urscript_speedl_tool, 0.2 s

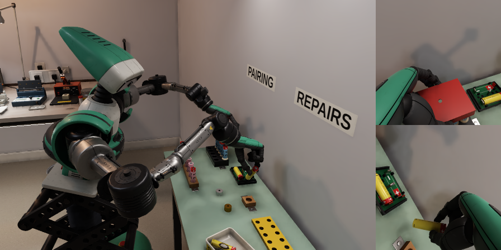R 208 500 803, 25 94 -24, 86 -10 49, 4, tips 15 35 124, 16 62 125, 7 45 63, -10 43 56, -22 42 51. L 151 493 1068, 11 85 -52, -98 1 -19, 66, tips 15 -7 124, 23 -88 125, 6 -88 125, -10 -43 56, -22 -42 51. Base. Camera 1402, 0 39 92, 100 1 0

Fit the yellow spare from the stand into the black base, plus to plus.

speedl(in_tool([0.030, 0.033, 0.005, 0.07, 0.59, 0.29]), a=5) # right
rq_move(255) # right
set_thumb([0.000, 0.000, 0.000]) # right
set_index([0.000, 0.000, 0.000]) # right
set_middle([0.000, 0.000, 0.000]) # right
set_ring([0.000, 0.000, 0.000]) # right
set_little([0.000, 0.000, 0.000]) # right
speedl(in_tool([0.000, 0.000, 0.000, 0.00, 0.00, 0.00]), a=5) # left
rq_move(120) # left
set_thumb([0.000, 0.000, 0.000]) # left
set_index([0.000, 0.000, 0.000]) # left
set_middle([0.000, 0.000, 0.000]) # left
set_ring([0.000, 0.000, 0.000]) # left
set_little([0.000, 0.000, 0.000]) # left
set_base([0.000, 0.000, 0.00])
